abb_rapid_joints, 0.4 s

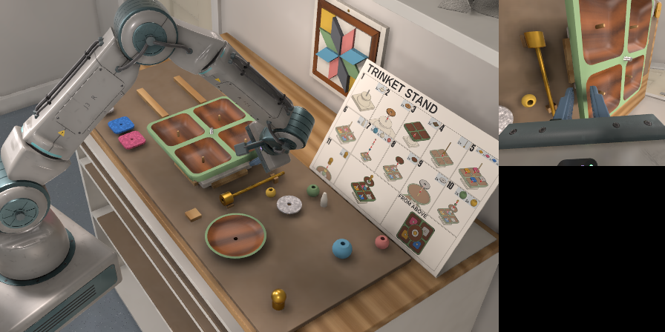R joints 22 42 -15 97 53 70 -50, 555 -150 101, 18 63 -75, 21 72 66, 26. Torso joints 564. Base. Camera -283 -844 995, 58 49 -65, 64 -77 0
MoveAbsJ [21.8,42.0,-15.0,97.2,52.9,69.8,-50.2], vmax, fine, tool0;
g_MoveTo 25.7;
Set_torso [564.0];
Set_base [0.0,0.0,0.0];

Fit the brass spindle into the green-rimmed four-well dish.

MoveAbsJ [20.4,41.0,-18.9,92.1,43.9,74.4,-43.8], vmax, fine, tool0;
Set_base [-0.2,0.0,0.0];
